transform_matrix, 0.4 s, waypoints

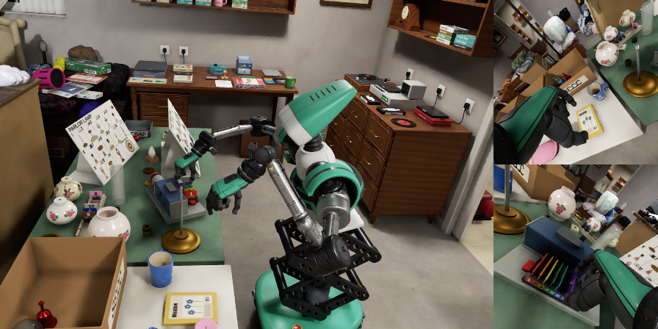R 587 -211 824, 7 13 -99, 92 38 12, 30, tips 15 15 124, 15 75 125, 7 45 63, -10 42 56, -22 42 51. L 479 325 1045, 0 -1 -100, -100 -1 0, 37, tips 15 -11 124, 15 -83 126, 6 -43 74, -10 -40 66, -21 -39 60. Base. Camera 607 1269 1701, -17 -87 -46, -98 15 8
right matrix: -0.392 0.917 0.071 0.587 0.916 0.381 0.129 -0.211 0.092 0.115 -0.989 0.824; gripper: 0.030; thumb: 0.015 0.015 0.124; index: 0.015 0.075 0.125; middle: 0.007 0.045 0.063; ring: -0.010 0.042 0.056; little: -0.022 0.042 0.051
left matrix: 0.012 -1.000 0.005 0.479 -1.000 -0.012 -0.006 0.325 0.006 -0.005 -1.000 1.045; gripper: 0.037; thumb: 0.015 -0.011 0.124; index: 0.015 -0.083 0.126; middle: 0.006 -0.043 0.074; ring: -0.010 -0.040 0.066; little: -0.021 -0.039 0.060
base: 0.000 0.000 0.000

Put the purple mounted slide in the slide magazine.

right matrix: -0.392 0.917 0.071 0.586 0.915 0.381 0.129 -0.211 0.091 0.116 -0.989 0.823; gripper: 0.031; thumb: 0.015 0.014 0.124; index: 0.015 0.077 0.125; middle: 0.007 0.044 0.063; ring: -0.011 0.042 0.057
left matrix: 0.012 -1.000 0.005 0.479 -1.000 -0.012 -0.006 0.325 0.006 -0.004 -1.000 1.045; thumb: 0.014 -0.011 0.124
